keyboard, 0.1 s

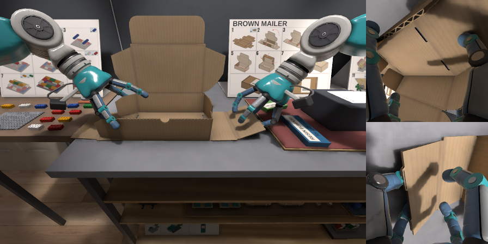R 180 211 318, -48 88 1, -61 -34 71, 59, tips 0 -36 123, 36 0 123, 0 36 123, -36 0 123. L -163 190 323, 58 81 1, -81 58 -13, 121, tips 0 60 125, 79 0 120, 0 -74 123, -76 0 122. Base. Head 0 36. Camera 241, 0 58 81, 100 0 0

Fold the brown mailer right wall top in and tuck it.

R> a7 r11 j1 z3 L> z5
